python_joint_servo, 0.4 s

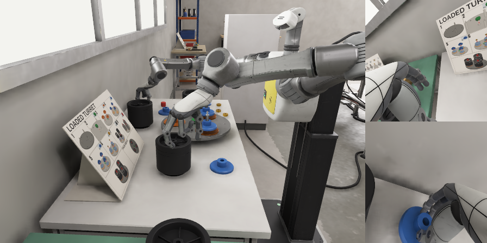R joints 70 49 -57 70 -131 75 -121, 792 -263 67, 0 0 -100, 91 -40 0, 31, tips 15 26 134, 26 73 135, 6 74 135, -11 45 62. L joints 43 118 -45 129 73 -60 75, 503 550 235, 0 0 -100, -84 -54 0, 71, tips 12 -8 134, 26 -94 135, 7 -94 136, -11 -44 71. Torso joints 670. Base. Camera 466 1233 568, 6 -92 -38, -100 -6 0
right.servo_j([1.227, 0.855, -0.987, 1.226, -2.286, 1.314, -2.105])
right.gripper.move(0.031)
right.move_thumb(0.015, 0.026, 0.134)
right.move_index(0.026, 0.073, 0.135)
right.move_middle(0.006, 0.074, 0.135)
right.move_ring(-0.011, 0.045, 0.062)
left.servo_j([0.751, 2.067, -0.791, 2.244, 1.281, -1.055, 1.309])
left.gripper.move(0.071)
left.move_thumb(0.012, -0.008, 0.134)
left.move_index(0.026, -0.094, 0.135)
left.move_middle(0.007, -0.094, 0.136)
left.move_ring(-0.011, -0.044, 0.071)
torso.move(0.670)
base.move(0.000, 0.000, 0.000)

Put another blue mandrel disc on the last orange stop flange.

right.servo_j([1.246, 0.957, -0.983, 1.584, -2.223, 1.453, -1.990])
right.gripper.move(0.016)
right.move_thumb(0.018, 0.063, 0.120)
right.move_index(0.023, 0.055, 0.129)
right.move_middle(0.006, 0.057, 0.128)
right.move_ring(-0.011, 0.047, 0.060)
left.servo_j([0.751, 2.065, -0.791, 2.243, 1.280, -1.056, 1.309])
left.move_thumb(0.011, -0.008, 0.134)
left.move_index(0.026, -0.095, 0.135)
left.move_middle(0.007, -0.094, 0.135)
left.move_ring(-0.011, -0.044, 0.070)
